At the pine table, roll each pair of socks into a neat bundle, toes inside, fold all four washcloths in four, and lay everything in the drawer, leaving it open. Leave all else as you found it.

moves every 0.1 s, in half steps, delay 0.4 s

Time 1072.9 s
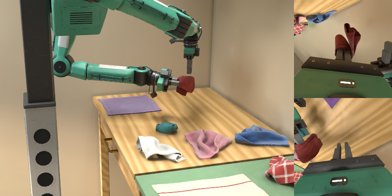C518 R553633762500600501522499598013e529562672 L548637724597510478524458587004e402619740

hold
hold
hold
hold
hold
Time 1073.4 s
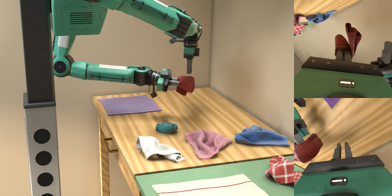C518 R553633762500600501522499598013e529562672 L548637724597510478524458587004e402619740

hold
hold
hold
hold
hold
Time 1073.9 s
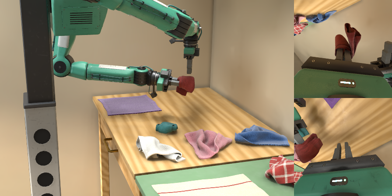C518 R553633762500600501522499598013e529562672 L548637724597510478524458587004e402619740

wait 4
R509482491500502500497 L509500482503504504500
R520466483498504499500 L520502467503508506500
R525462479497504501500 L523506460503508506500
R521468477499504502500 L523508460502510508500
R521476477500504500500 L521510464504510509500
R519484476498504499500 L521512466504510509500
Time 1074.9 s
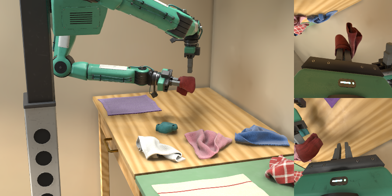C518 R555629760501600501523499597009e531560670 L550638721596513475528457586004e404619735

R516494474498504499500 L521512466502510508500
R514500474500506500503 L519514469502510508500
R515504472500506500503 L519516469503510506500
R516504470500504500495 L519516472503510506500
R515506467500504500500 L519516474502510508500
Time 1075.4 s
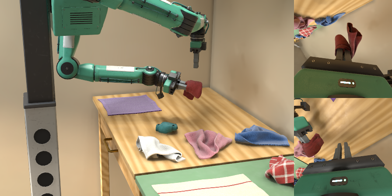C518 R561624755500600500527500596009e535558666 L556641711592521467539458582004e413619727

R515508467500506500500 L517518473504508509500e536502510
R515510467500506500500 L517522473504508509500
R515510467500506500500 L518526475506506510500
R513510466 L518528475506506510500e538498502
R513510466500504500505 L515532476504506509500e537500520
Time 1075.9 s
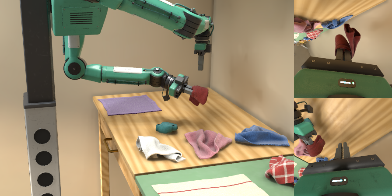C518 R566626747500600500532500595005e537560659 L562646704587528460548459577004e421619726

R512514468500506500505 L514534482504506509500e535500519
R509514471500506500500 L513534489504504509500
R509514471500506500497e506502480 L508532498505502507500
R508512472 L503532506503502506500
R508512472500504500500 L501532516503500504500
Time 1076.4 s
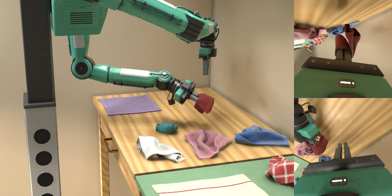C518 R570629739500600500536500593009e539561653 L566654698583536457555460573004e428619728

R503514477500504500500 L499532524503498504500
R503514477 L497532528503498504500
R502514479 L498528529501496503500
R502516479 L500526530500496500500
R502518479 L499524531500496500500
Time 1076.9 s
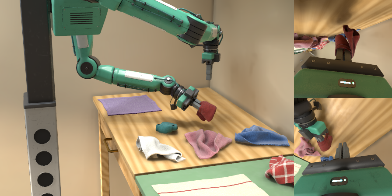C518 R573634731500600500540500592003e540563645 L569664701580543458558461572004e433619731

R501520480 L500522534
R500518482 L498518533500496500500
R500518482 L498514538
R500520482 L498512538501496498500
R500522482 L499508536
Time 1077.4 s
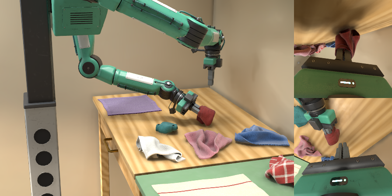C518 R575638726500600500540500592003e540565641 L569671708581544461556462573004e435619736

R499524484 L500506530502498501500
R497524485 L500504518
R497524485 L497500505500498500500
R497524485
R493522487
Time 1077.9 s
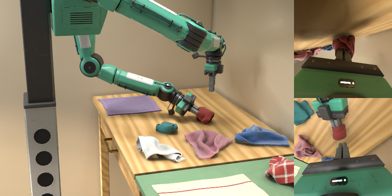C518 R575645721500600500540500591003e539569638 L569675719582544464554461575004e436619745

R495514493
R497504496
hold
hold
hold
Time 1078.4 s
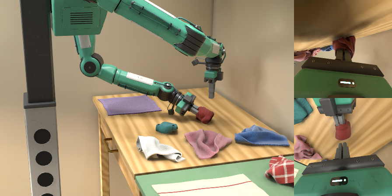C518 R575652718500600500540500591003e537572636 L569675720583544464553461576004e435619745

hold
L497498501
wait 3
R496518503
R493536505
R490544506
R492542507
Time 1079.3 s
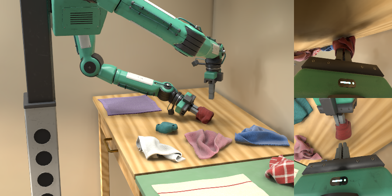C518 R575652718500600500540500591003e537572636 L569675720583544464553461576004e435619745

R494538503
R494532503
R496530500
R497526501
R498524499
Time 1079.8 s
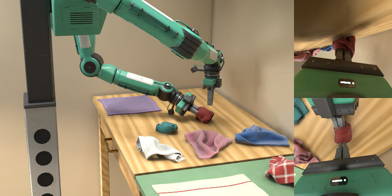C518 R574661719500600500540500591003e534575640 L569675720583544464553461576004e435619745

R498522499
R496522498 L500496500
R496522498
R494524499
R493524501
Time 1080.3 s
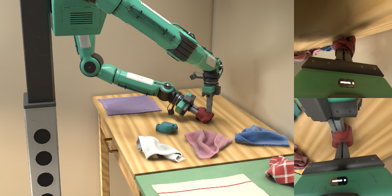C518 R574669720500600500540500591003e531579645 L568676720582544464553462576004e435619745

R490518502
R490512502
R490508502
hold
hold
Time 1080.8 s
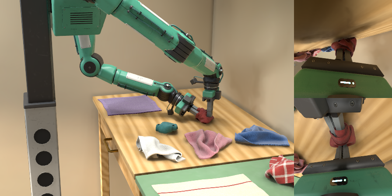C518 R574674720500600500541500591003e529580648 L568676720582545465553462576004e435619745

hold
R492504502
hold
R490504502
R490504502
hold
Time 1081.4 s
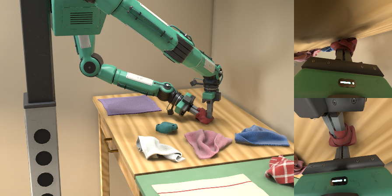C518 R574675720501600500541500591003e528580649 L568676720582545465553462576004e435619745

R490504502
hold
hold
hold
R490504502
hold
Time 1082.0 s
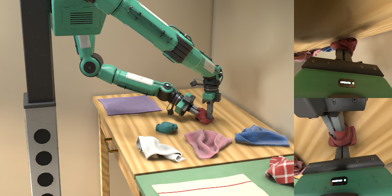C518 R574676720501600500541500591003e528581649 L568676720582545465553462576004e435619745

R490504502
R490504502 L504490497499502497510
R490504502 L504490497499502497509e507498495
R492504502 L502490496e506500494
R491506500 Le507500499
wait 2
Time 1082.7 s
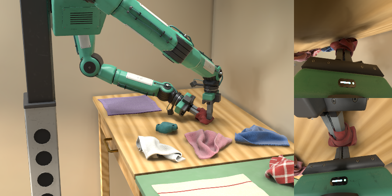C518 R574677720501600500540500591003e528581650 L568676720582545464554462575011e435619744

R492504502
L501490498
R490504502 L500490500
L498490499
R493502501 L496490498
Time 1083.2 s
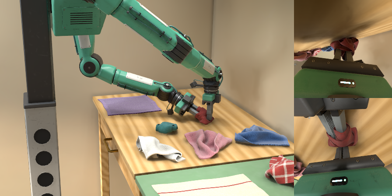C518 R574677720500600500541500591003e527581650 L568676720582544464554462575012e435619744

R494504499 L496490500
L495492502
R496502500 L492492502
R497502501 L489492503
L489492503
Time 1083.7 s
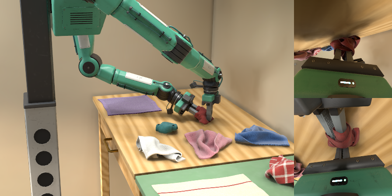C518 R574679720500600500541500591003e527582651 L567675721582544464554462575012e433620744

R498502499 L489494503
L493494501
R498502499
hold
R497502496
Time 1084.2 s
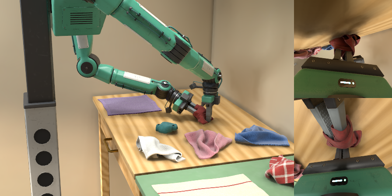C518 R573680720500600500540500592003e526582652 L565673722582544464554462575012e431620745

hold
L497498501
L492496502
L489492503
L486492504
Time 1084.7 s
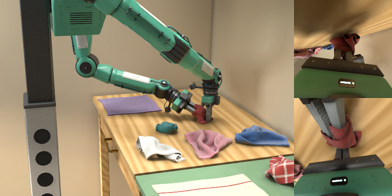C518 R573680720500600500540500592003e526582652 L565673722582544464554462575012e430620745

L486492506
L484492505
L483490507
L483488507
L482488509
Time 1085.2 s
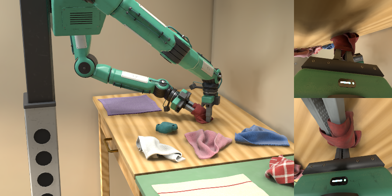C518 R573680720500600500540500592003e526582652 L562672723582544464554462575013e427620745

L480488508
L477488508
L475486509
L475486509
L474486511
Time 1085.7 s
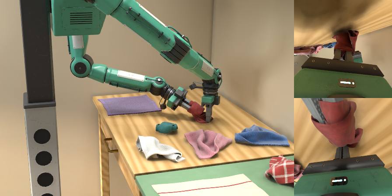C518 R573680720500600500540500592003e526582652 L558669725582544464554462575013e422620746

L479488509
hold
hold
hold
hold
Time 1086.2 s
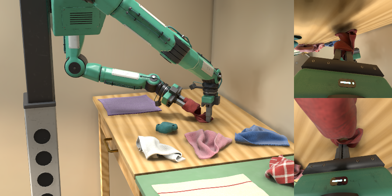C518 R573680720500600500540500592003e526582652 L552666727582544464554462575013e415620747

hold
L499498497
hold
hold
hold
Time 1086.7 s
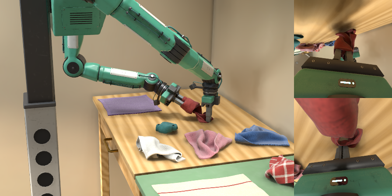C518 R573680720500600500540500592003e526582652 L551666728582544464554462575013e415620747

hold
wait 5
R499490497 L498500499500498500496
R499478497
R499472497 L498498499500500500497
R496470498
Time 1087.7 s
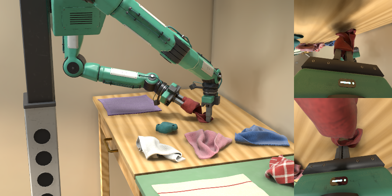C518 R573680720500600500540500592003e526582652 L551666727582544464554462575013e415620747

R496470498 L498498499502500501497
R498470499500500500506 L498496499501500498500
R499470497 L493488505498500495500
R499470497500500500509 L485476515497498494500
R498470499 L475456525495498493500
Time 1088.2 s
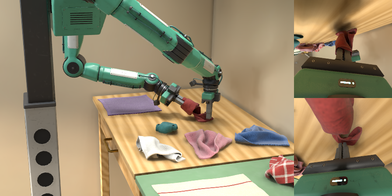C518 R573674720500600500540500591003e529580647 L551666728582544464553462576004e415620746

R499470497500500500506 L465440536496498491500
R500470496 L461434540496498491500e454492523
R499470497500500500505 L465438536498498492500
R500472496 L480460521498500495500
R502472492500500500506
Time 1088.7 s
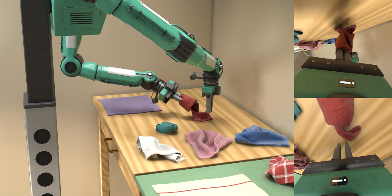C518 R573668720500600500540500592013e531579644 L549661731584540464551461577004e410620749

R503472495 L500498500
R502474496
R498482495e509488496
hold
hold
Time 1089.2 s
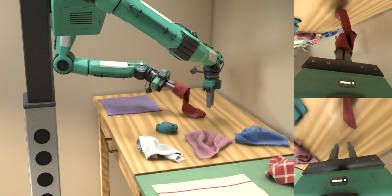C518 R574659719500600500540500591030e534576639 L542649738587535464549460578004e402618754

hold
hold
hold
R498498499
hold
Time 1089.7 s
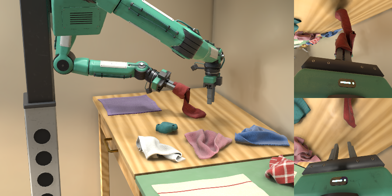C518 R574657718500600500540500592030e536574638 L542649738587535464548460578004e402618754

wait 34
R504476463500508500507
R507454427500516500514
R506446412502520501500
R497454417502518501506
R489464426500520500500
R483476434500522500500 L497498501
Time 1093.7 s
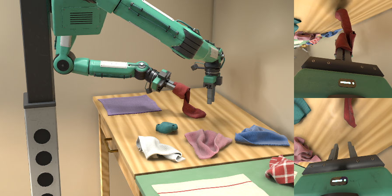C518 R575654714500600499544500590044e537573629 L542649738587534464549460578004e402618754

R476484439499524502500
R470490441497528501504
R458492442498530499500
R450494442500530500500
R442494442500530500500e478500434
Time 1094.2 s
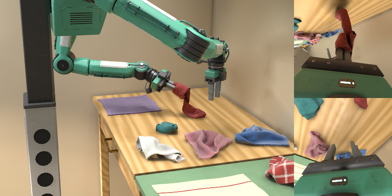C518 R574644695500600501559499581050e538571610 L542649738587535464548460578004e401618754

R434494445500530500504
R424494446500530500500
R416496449497530501500
R409496454497530501500
R411498459500526500500
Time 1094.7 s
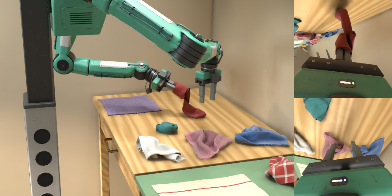C518 R561642678500600501580499560058e531572588 L542649738587535464549460578004e401618754

R441498475500516500500
R477498492499506502503
hold
hold
hold
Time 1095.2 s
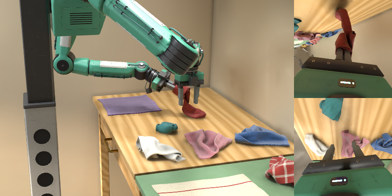C518 R539642665500600501593500537058e522574574 L542649738587535464549460578004e402618754

hold
hold
hold
hold
hold
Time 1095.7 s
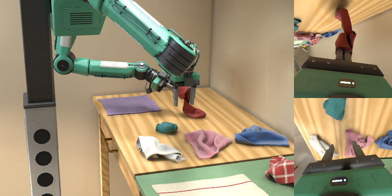C518 R539642665499600500593501536061e522574574 L542649738587535464549460578004e402618754

hold
R497500501
R496500503
hold
hold
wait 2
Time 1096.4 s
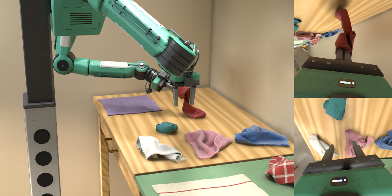C518 R538642665499600500593500536061e522574574 L542649738587535464548460578004e402618754

L498494499487494502500
L499490497472490506500
L499490497464488508500
L499490497464490508500
L499490497467490507500
L499488497467490507500
L497488496465490506500
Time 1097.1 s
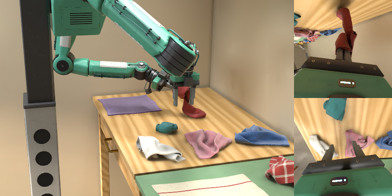C518 R538642665499600500593501536061e522574574 L542648738587533464546469583004e401619752

L496488498465490506500e503500472
L498488499465490506500
L498488499465490506500
L498488499467492507500
R499498502 L498488499465492506500
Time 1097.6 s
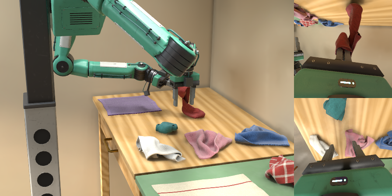C518 R538642665499600500593501536061e522574574 L542646737589527462539501592004e401619746

L498486499465492506500
L496488500465492506500
L496486498465492506500e502498471
L496486498465492506500
L498486499466492505500
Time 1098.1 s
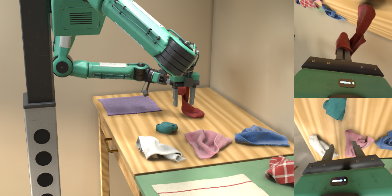C518 R538642665499600500593501536061e522574574 L542643736591519462529536589004e401619739

L498488499466492505500
L497488501463492505500
L497486501463492505500
L496486500465494506500
L496486498466494505500
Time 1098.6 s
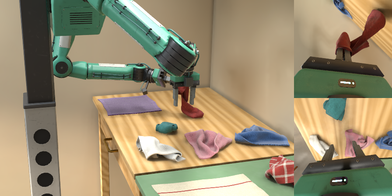C518 R539642665499600500593500536061e522574574 L542640736592513464521562576004e401618734

L496488498466494505500
L498488499463494505500
L497488501463494505500e505498478
L497488501463496505500e505498478
L496488498463496505500
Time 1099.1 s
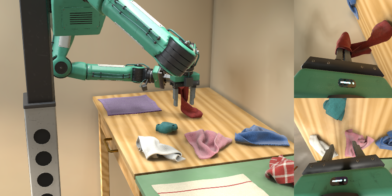C518 R539642665499600500593501536061e522574574 L542636735594505467513586550004e401617728

L498488499466496505500
L498488499466496505500
L498488499463496505500
L498490499463496505500
L498490499463498505500e497500505
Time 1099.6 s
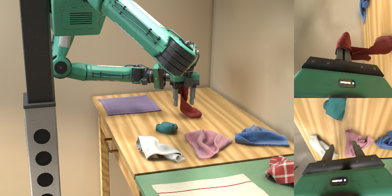C518 R539642665499600500593501536061e522574574 L542634735596499471506598519004e401617723

L498490499465498506500e492502523
L498490499465498506500e495502518
L498490499463500505500
L498492499463500505500
L501492498465500506500
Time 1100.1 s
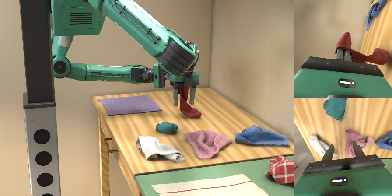C518 R539642665499600500593500536061e522574574 L542631734597495475501599485004e400616723

L501490498465500506500
L501490498463500505500
L501492498463500505500
L501492498465500506500
L501492498465502506500
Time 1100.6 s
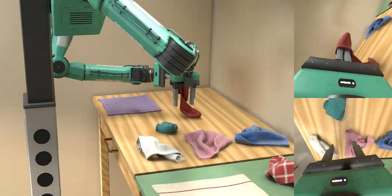C518 R539642665499600500593501536061e522574574 L542629734597493478497590457004e400616724

L501492498463502505500e504502502
L502492501463502505500e504502500
L503492499463502505500e503502506
L501492498468502505500
L498494499480502503500
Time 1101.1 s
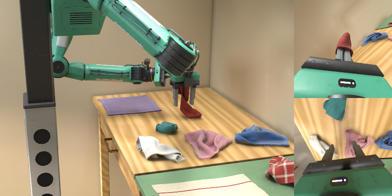C518 R539642665499600500593500536061e522574574 L543627733598491480491568427004e399617725

L497496501
hold
hold
hold
hold
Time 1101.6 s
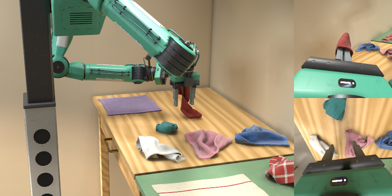C518 R539642665499600500593500536061e522574574 L544626732598490481488546412004e399617727

L498498504
L497498505
hold
hold
hold
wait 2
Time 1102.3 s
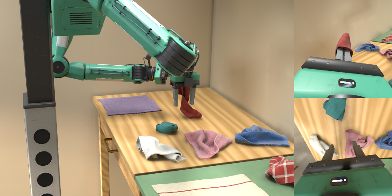C518 R539642665499600500593501536061e522574574 L544626733598490481488547412004e399617727

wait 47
L505496498485496503500
L514494499469494506500
L519494499464494508500
L517494498466494509500
L514494499464494508500
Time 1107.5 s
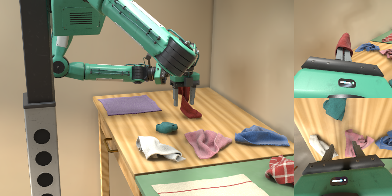C518 R539642665499600500593501536061e522574574 L544626733598490482488546412004e400617727

L513492500464494508500
L513492500465494506500
L513490500465494506500
L512490499463496505500
L511492501463498505500
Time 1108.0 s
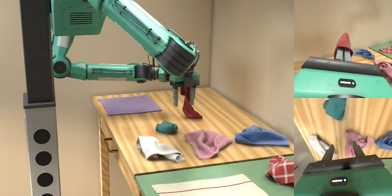C518 R539642665499600500593501536061e522574574 L549624732599493491492514401004e403618728

L509492500463500505500
L509490500463500505500
L509492500465500506500
L510492498465502506500
L510492498465502506500
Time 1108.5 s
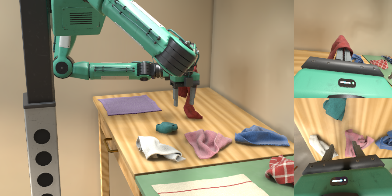C518 R539642665499600500593500536061e522574574 L553622732600496496496480402004e405619733

L509494496464504508500
L507494495466504509500
L509494496467504512500e524500561
L508496493466504513500e529498565
L509498491466506513500e531496562
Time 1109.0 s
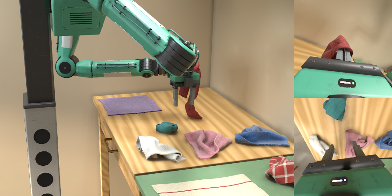C518 R539642665499600500593501536061e522574574 L557621731600501496497449414004e409620744

L509498491467506514500
L509498491468504517500
L508498493469504520500
L509496491471504521500
L509496491472504523500
